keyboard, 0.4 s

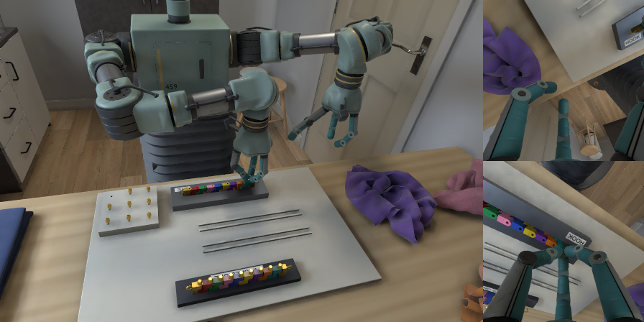R 52 515 598, 0 100 0, 97 0 25, 5, tips 0 -10 146, 9 5 146, -9 5 146. L 256 422 650, 0 100 0, -97 0 -25, 86, tips 0 111 126, 18 -10 146, -18 -10 147. Base. Camera 584, 4 62 79, 100 -6 0

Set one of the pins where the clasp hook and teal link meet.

R> thumb 0 -7 3 index 8 5 5 middle -8 5 5
